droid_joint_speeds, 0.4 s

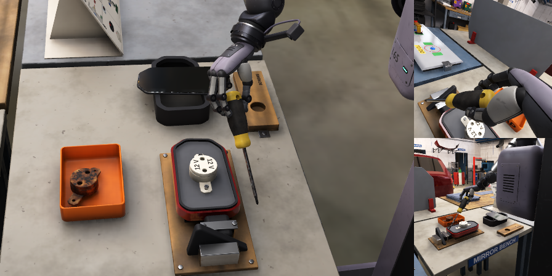R joints 144 32 18 135 -30 17 6, 414 -12 225, -7 50 -86, 93 34 13, 25, tips 13 18 105, 21 56 105, 5 56 105, -8 36 47. Torso joints 809. Base. Camera 665 870 969, -17 -73 -67, -98 18 6

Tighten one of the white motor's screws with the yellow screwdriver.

[0.47, -1.06, 0.10, -0.26, 0.16, -0.31, -0.08, 0.87, 0.000, 0.000, 0.000, 0.000, 0.000, 0.000, 0.000, 0.000, 0.000, 0.000, 0.000, 0.000, 0.000, 0.000, 0.000, 0.000]
